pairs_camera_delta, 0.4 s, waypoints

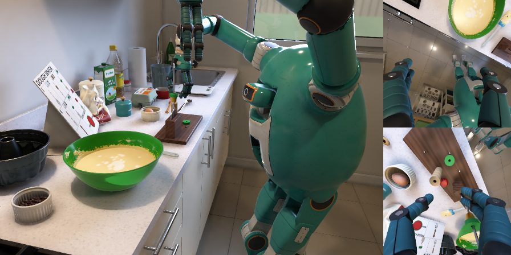R -57 -141 1252, -15 95 26, 71 29 -64, 53, tips 0 -35 146, 12 35 146, -12 35 147. L -8 -173 692, -3 93 37, -15 -37 92, 126, tips 0 75 145, 12 -74 147, -12 -74 147. Base. Camera 497, 2 -93 -37

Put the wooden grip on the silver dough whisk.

R: position x=-14 y=+16 z=+38 rotation rx=+6.6 ry=-0.6 rz=-7.2 grip=+1 thumb thumb_x=+0 thumb_y=+0 thumb_z=+0 index index_x=+0 index_y=+1 index_z=+0 middle middle_x=+0 middle_y=+1 middle_z=+0 | L: position x=-1 y=+1 z=+0 rotation rx=+0.0 ry=+0.0 rz=-0.1
